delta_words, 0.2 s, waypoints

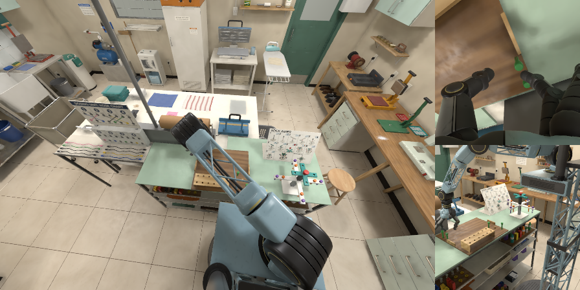R -148 1077 673, 0 100 0, -82 0 57, 52, tips 0 -39 176, 30 124 157, 0 37 178, -30 125 157. Base. Camera 2088, 0 81 59, 100 0 0

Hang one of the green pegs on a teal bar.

R left 23 down 2 away 13 cw 2 open 1t500500500i500500500m500500500r500500500 B500500500
